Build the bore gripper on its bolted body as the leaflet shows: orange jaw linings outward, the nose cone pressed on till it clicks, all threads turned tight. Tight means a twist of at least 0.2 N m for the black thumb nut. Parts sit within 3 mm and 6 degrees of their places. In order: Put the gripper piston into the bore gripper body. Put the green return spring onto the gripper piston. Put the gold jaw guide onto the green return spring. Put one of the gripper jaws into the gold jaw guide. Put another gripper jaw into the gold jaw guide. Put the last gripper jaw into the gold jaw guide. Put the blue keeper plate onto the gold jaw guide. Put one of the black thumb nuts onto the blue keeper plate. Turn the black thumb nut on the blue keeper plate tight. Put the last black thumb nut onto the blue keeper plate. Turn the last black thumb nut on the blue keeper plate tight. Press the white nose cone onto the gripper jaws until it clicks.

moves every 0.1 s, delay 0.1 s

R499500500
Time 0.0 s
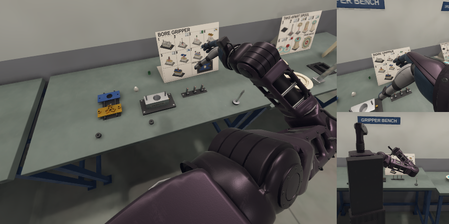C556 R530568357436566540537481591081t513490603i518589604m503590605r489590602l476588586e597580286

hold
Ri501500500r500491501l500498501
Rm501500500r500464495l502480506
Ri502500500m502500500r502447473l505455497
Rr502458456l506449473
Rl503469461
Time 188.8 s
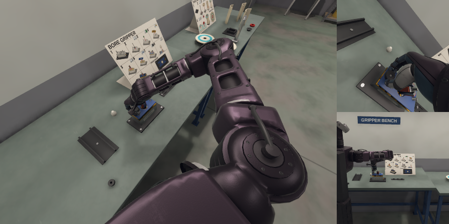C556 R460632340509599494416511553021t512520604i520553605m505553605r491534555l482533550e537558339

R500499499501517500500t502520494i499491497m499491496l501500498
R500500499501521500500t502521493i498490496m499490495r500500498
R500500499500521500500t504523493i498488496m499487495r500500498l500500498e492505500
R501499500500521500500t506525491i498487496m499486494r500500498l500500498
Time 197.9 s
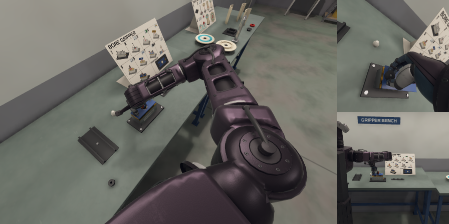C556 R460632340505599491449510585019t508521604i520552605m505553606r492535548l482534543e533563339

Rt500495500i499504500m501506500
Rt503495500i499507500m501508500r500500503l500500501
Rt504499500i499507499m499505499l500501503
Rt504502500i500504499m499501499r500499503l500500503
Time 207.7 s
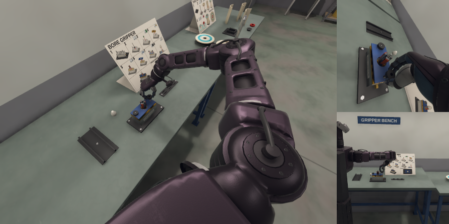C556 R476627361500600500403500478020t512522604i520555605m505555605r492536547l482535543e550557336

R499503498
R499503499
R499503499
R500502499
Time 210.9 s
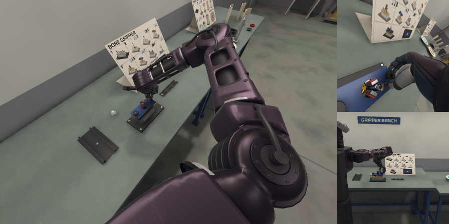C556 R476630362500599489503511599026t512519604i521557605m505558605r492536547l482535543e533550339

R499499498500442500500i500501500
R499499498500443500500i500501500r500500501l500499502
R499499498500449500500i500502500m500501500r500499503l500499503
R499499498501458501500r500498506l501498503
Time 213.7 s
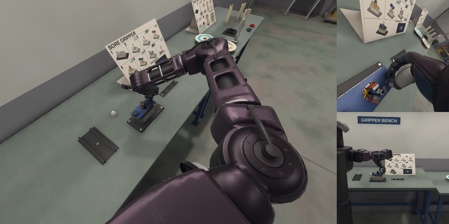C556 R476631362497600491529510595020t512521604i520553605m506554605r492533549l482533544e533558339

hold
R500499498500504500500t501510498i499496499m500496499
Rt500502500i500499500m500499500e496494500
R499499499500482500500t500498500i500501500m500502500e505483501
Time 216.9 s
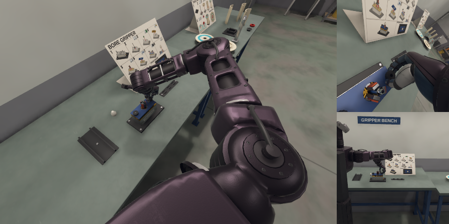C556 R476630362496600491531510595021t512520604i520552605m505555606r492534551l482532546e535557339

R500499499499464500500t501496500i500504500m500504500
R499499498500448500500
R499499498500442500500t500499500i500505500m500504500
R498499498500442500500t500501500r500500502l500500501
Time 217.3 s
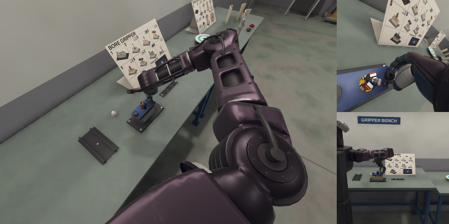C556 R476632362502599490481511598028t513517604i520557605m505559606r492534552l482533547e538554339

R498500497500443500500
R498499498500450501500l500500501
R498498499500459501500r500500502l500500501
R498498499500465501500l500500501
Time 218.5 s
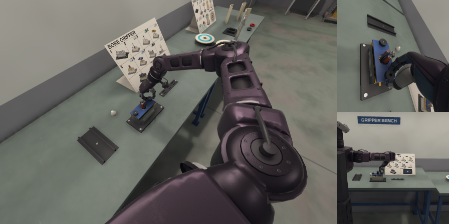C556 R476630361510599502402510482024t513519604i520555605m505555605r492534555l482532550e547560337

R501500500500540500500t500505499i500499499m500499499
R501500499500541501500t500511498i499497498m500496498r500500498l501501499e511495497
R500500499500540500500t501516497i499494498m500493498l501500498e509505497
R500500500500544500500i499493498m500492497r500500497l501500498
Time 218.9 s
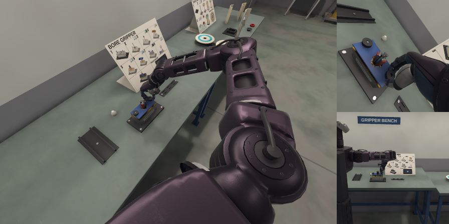C556 R476631361510599496408511537021t512521604i520554605m505555605r492534555l482533549e551557336

R500499500501549500500i499492498m499491497l500500498
R500499500501553500500r500500498l500500498
R501499500501557500500r500500498
R501499500500558500500t503513497i498493498m500492497r500500498l501501498e470503506
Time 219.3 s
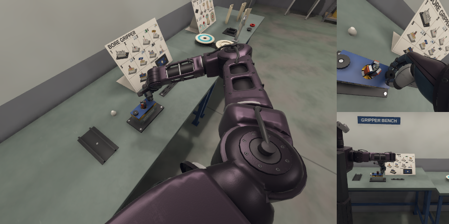C556 R476630361505599490455511589019t512522604i521553605m505554605r492533552l482533547e549561336

R501500499500558500500e460489508
R501499499501549500500r500500498l500500498e463485506
R501499499501528499500
hold
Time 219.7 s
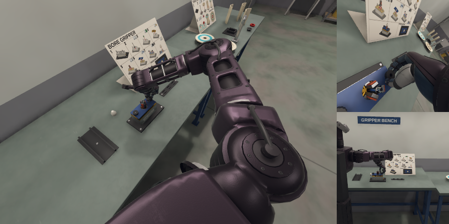C556 R477631361497599490527510596020t513521604i520553605m505554605r492533550l482533544e536559339

Rt502512497i499495499m500494498r500501498l500501499
Rt501509498i499496499m500495499
R499499499500501500500t500506499i499497499m500497499r500500499e499497500
R499499499500505500500t500501500i500499500m500499500r500499501l500499501e493492501
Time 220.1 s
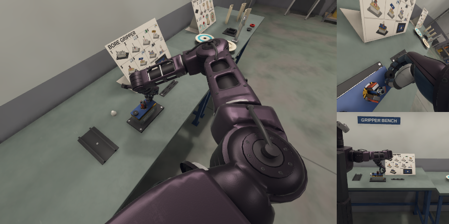C556 R477631362497599490529510595020t513521604i520553605m505554605r492534548l482534543e534559339

R499500499500498500500t500499500i500501500m500502500e496487501
R499499499500475500500t501497500i500504500m500504500e509483501
R499499498500453500500t501497500i500504500
R500500498500443500500
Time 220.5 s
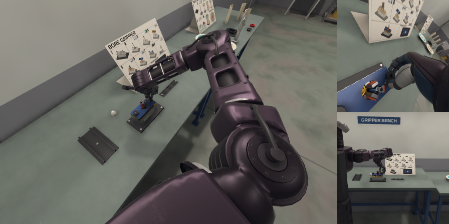C556 R476630362499599490509510599026t513518605i520556605m505557606r492533549l482533544e534553339

R499499498500442500500t500499500i500503500m500502500r500500501l500500501
R499499498500443500500t500501500m500502500r500500502l501499502
R498499497500447500500r500501504l500500504
R498499497500456501500i500501500r500500503
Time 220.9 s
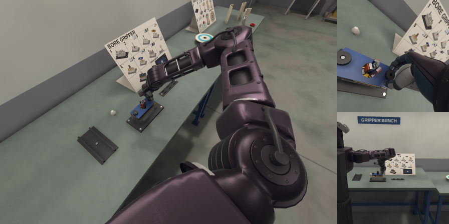C556 R476630361508599492433511574030t513517605i520559605m505559606r492533550l482532546e545550338

R499499499500464501500
R499499500500467500500r500500502l500500501e500499500
R499499499500466500500l500500501e505516500
R500500498500464500500r499501502l501500502
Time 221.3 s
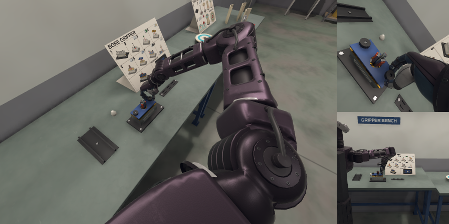C556 R476631361511599497405511529029t513518605i520560605m505560606r492533554l482533549e546549338

R500500497500462501500t499502500i500499500m500498500e504531498
R499498497500469501500t499506500i500495500m500494500r500500501
R500499498500481500500
R499499499500501500500t500503500i500495500m500494500
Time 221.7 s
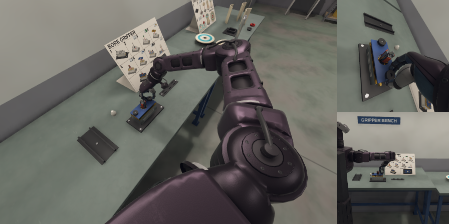C556 R476630361510599502402510483024t513520605i520557605m505556606r492534555l482533550e547558337

R499500499500524500500t500500499i500495500m500499500
R500500500501538499500i500494500m500500499
R501499499501541500500t501508498i499498499m500496498l500500499e509493498
R500500499500540501500t502514497i499496498m500493497r500500498l500500498e509506497
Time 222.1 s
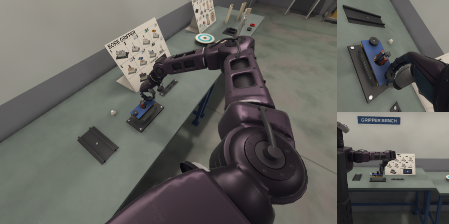C556 R476630361511599498402511518022t512519604i521554606m505555606r492534555l482533550e549556337

R500500500500541501500t503518496i498493497m500491497
R501499500500546500500m500491497r500500497l501500498
R500499500500552500500l501500498
R500500500500556500500r500500498
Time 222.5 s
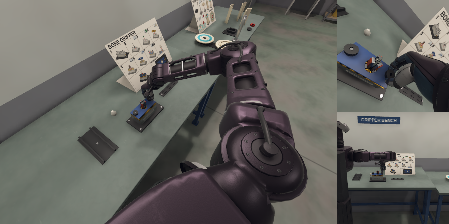C556 R476631361507599492432511572020t513522604i520555605m505554606r492534553l483533548e551559336

R500500500501558500500r500500498l500500498e475508505
R500500499500558500500e464497507
R500500499500555500500t501513496i499494498m500493497r500500498e460486507
R500499499500541499500t500505499i500498499m500497499r500501500e466483505
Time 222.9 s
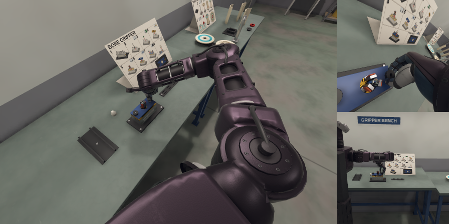C556 R476631361498599489507511599020t513522605i520554605m505554605r492533551l483533546e541562338

R500499499500520499500t500499500i500501500m500501500r500500501l500500501e478484503
R500499499500488499500t501497500i500504500m500503500e499482501
R499499499500460499500t502496500i500505500m500504500
R499499499500446499500
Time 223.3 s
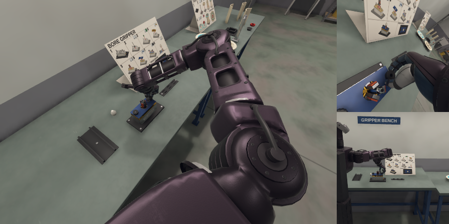C556 R476630362498599490516510598025t512519605i520556605m505556606r492533551l482533547e534554339

R500501498500443499500
R499499498500443500500t500501500i500501500m500502500r500500502l500500501
R498499497499444500500r500500503
R499499497499452500500l500500501
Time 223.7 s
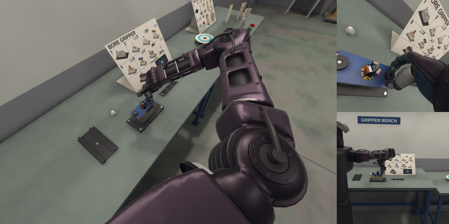C556 R476631361507599492440511579030t513517605i520560605m505559606r492533552l482533547e545552338

R499499499500460501500l500500501e500486499
R499499500500466501500r499500501l500500501e498492500
R499499500501467501500l500500501e502508500
R499499499500465500500l500500502
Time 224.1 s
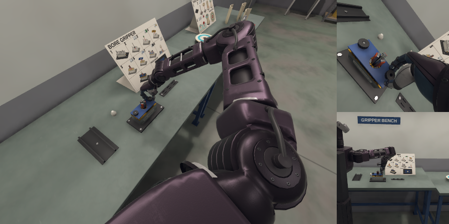C556 R476631361510599496406511533029t513518605i520560605m505560606r492533555l482533548e546548338

R500499498500464500500
R499499497500466501500t499505500i500496500m500494500e502532498
R499500497500476501500
R501500498500491500500t500501500i500496501m500494500
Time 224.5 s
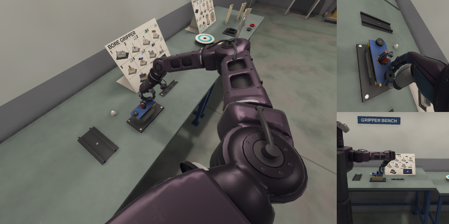C556 R476631361510599501402510486026t513519605i520558605m505557606r491533555l482533550e547558337

R499499499501515500500i500496500m500494499
R500500500501534499500i500495500m500499499
R501500500500541500500i500493499
R501499499500541500500t500505499i499498499m500497499e508499498
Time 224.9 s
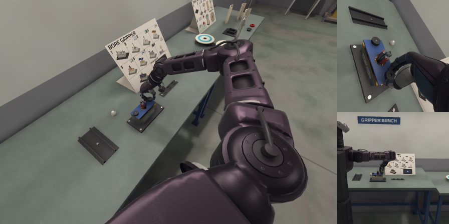C556 R476631361511599499401511512023t513519605i521554606m506555606r491533555l482533550e549558337

R500499499500540500500t500511498i498496498m499493498r500501499l501500499
R501500500500544500500t501516496i498494498m499490497r500500497l501500498
R501499501500550501500i498492497m499490496
R501499501501554501500r500500498l501500498
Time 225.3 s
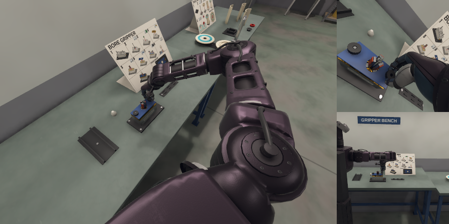C556 R476631361508599492427511567020t513522604i520554605m505554606r491534553l482533549e551559336

R501499500501557500500r500500498l501500498
R501499500500558500500r500500498e469504506
R501500499500557500500t500514496i499492498r500500498l500500498e459487508
R501499499501545499500e464484506
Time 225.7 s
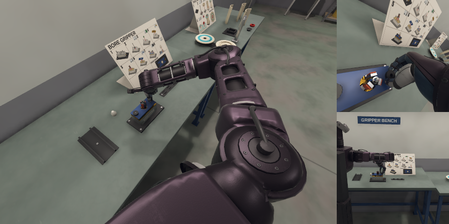C556 R476631361499599489498511599019t513521604i520553605m504553605r492533551l483533546e543562337

R501498499501524499500r500500498l500500498
Rt500512497i499494499m501493498r500501498
Rt500510498i499496499m501494498l500501498
Rt500511497i499495498r500501499
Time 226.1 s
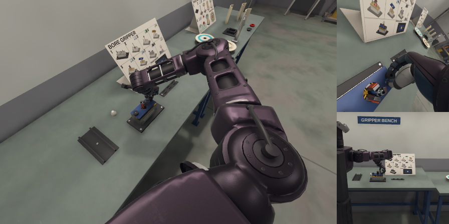C556 R477631362497599490529510595020t513521604i520553605m505554605r492534549l482533544e534558339

R500499498500502500500t500506499i499497499m499496499l501500500e499498500
R500499498500506500500t500501500i500499500m499500500r500499501l500499501e493492501
R500499498500494500500t500498500i500502500m499502500e498485501
R499499499500469500500t500496500i500504500m500504500e514484500
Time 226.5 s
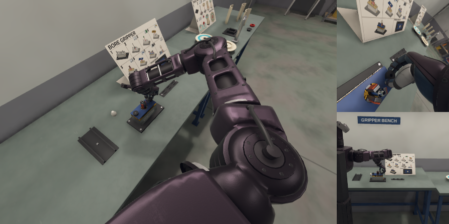C556 R476631361496599490533510594022t513520605i521553606m505554606r492534549l482533544e532557339

R499499499500449500500t500496500i500504500m500504500
R499499498500443500500i500504500m500504500
R499499497500443500500t500501500i500504500r500500502l500500502
R498500497500444500500r500501504l501500503
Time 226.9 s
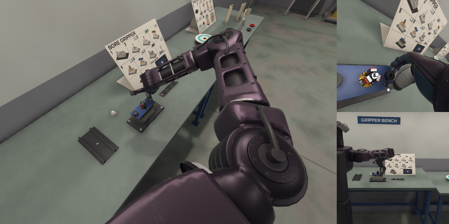C556 R476631361504599490465511593030t513516605i521558605m505559606r492533549l482533545e541553339

R498499498500448501500t500502500r500500504l501499502
R499499499500457501500r500501503l500500501
R499498499500464501500t500501500r500500502l500500501
R498498499500467500500l500500502e500503500
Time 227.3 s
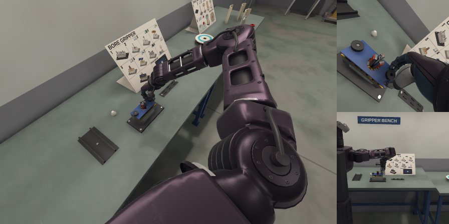C556 R476632361510599495413511548030t513518605i520560605m505560606r492534554l482532547e547550337

R499499499501466500500r500500501
R500500498500463500500r500500501
R499499498500463501500t500504500i499496500m501495500l500501501e503533498
R499499497500471501500t500506500i499494500m501494500
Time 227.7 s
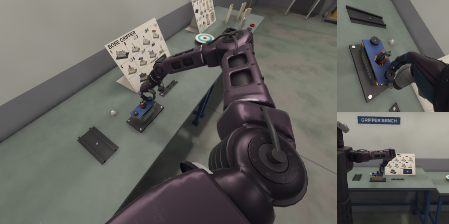C556 R476631361511599500401511501029t513518605i520560605m505560606r492534555l482532549e547553337

R501500498500483501500t500501500m500494500
R499499499500506500500i500494500m500493500
R500500500500528499500t500505499i500498500m500497499
R501500500500539499500t500513497i500497499m500497498r500500499l500500499
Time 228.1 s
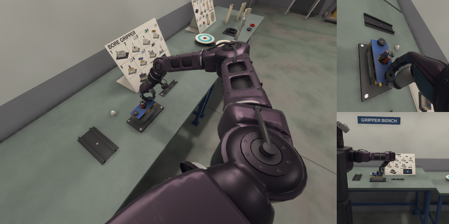C556 R476631361510599501401510492023t513519605i520554606m505553607r492534555l482533550e548560337

R501500499500541500500t501518495i499495498m500495496r500500497l501500498e509493498
R500500499500540500500t502517495i499493497m499492496e509505497
R500499499500542500500i499492498m499491497l501500498
R500499500501548500500i499492498m499491497r500500498l500500498
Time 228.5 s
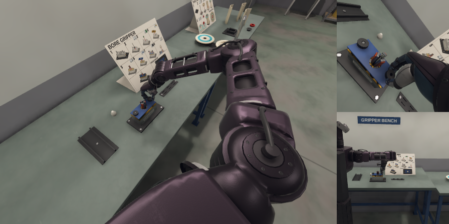C556 R476631361510599494413511547020t512522604i520555605m505555605r492534553l483533548e551558336

R500499500501553500500t503515496r500500498
R500499500501556501500r500500498l500500498
R500499500500557500500e474506505
R500500499500558500500r500500498l500501498e462491508
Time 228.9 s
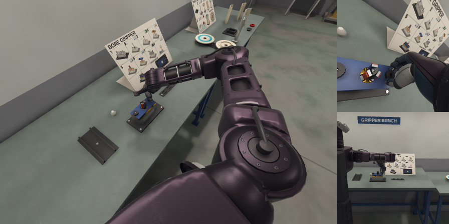C556 R476631361503599490470510595020t513522604i520555605m505554605r492533551l482533546e548562337

R500499499500554499500t502512497i499495498m500494498l500500499e457482508
R500499499500537499500t501503500i500499500m500498500r500500501l500500501e469485504
R500499499500514499500t500499500i500502500m500501500e483484502
R499499499500482499500t501497500i500504500m500503500r500500501e501480501
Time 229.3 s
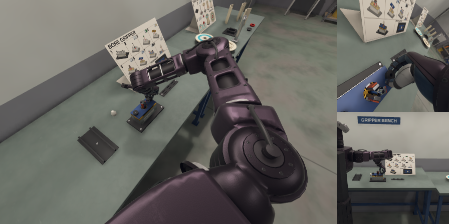C556 R477631361496599490532511594022t512521605i520555605m505555606r492533550l482533545e534559339

R499499499500456499500t501496500i500505500m500504500
R499499499500445500500m500504500
R500499498500443500500t500499500m500503500r500500501l500500501
R499499498500441500500t500501500r500500503l500499502
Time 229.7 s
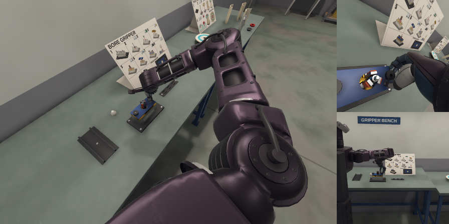C556 R476631362503599490472511596030t513517605i520560605m505559606r492533551l482533546e540552339

R498500497500444500500l500499503
R498499498500454500500r500501503l500500503
R499499499500463501500r500500502
R499499499500467501500m501500499e500499500
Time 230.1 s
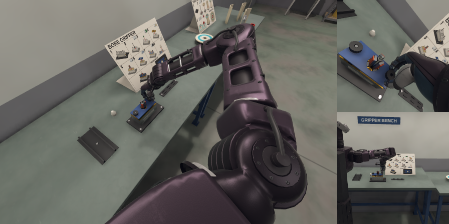C556 R476631361510599495415511552030t513518605i520560605m505560606r492534554l482533549e547549337

R499499499500466500500e505515500
R500499498500464500500e507527498
R500499498500462500500e504531498
R500499498500468501500t500506500i500494500m500495500
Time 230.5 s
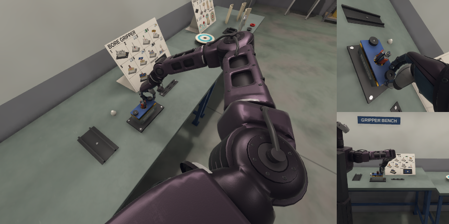C556 R476630361511599499401511505030t513518605i520560605m506560605r492533555l482533550e548553337

R499500497500479501500
R499499498500498500500t500506500i499494500
R499499500501521499500t500500499i499494499m500495500
R500500500501537499500i500499499m500498500
